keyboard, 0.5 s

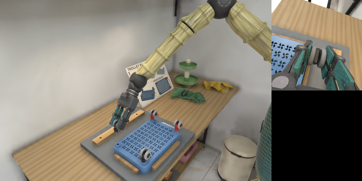R -96 531 718, -44 75 -49, -74 0 67, 31. Camera 691, -1 44 90, 100 2 0

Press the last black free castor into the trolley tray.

> d8 f6 s36 i1 x31
